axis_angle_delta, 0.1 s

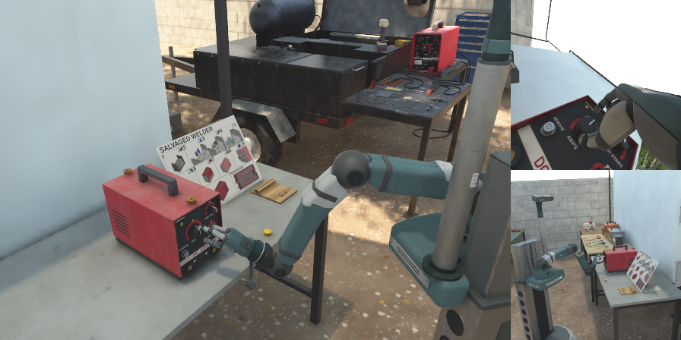R 244 702 149, 52 85 1, -35 21 91, 33, tips 15 14 124, 15 80 125, 6 43 74. Base. Camera -673 730 816, 87 -17 -46, -20 -98 -2

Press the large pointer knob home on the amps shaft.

position: -0.6 -0.7 -0.1; rotation: 0.34 -0.86 -0.38 3.9; gripper: 3.3; thumb: 0.0 0.0 0.0; index: 0.0 0.0 0.0; middle: 0.0 0.0 -0.1
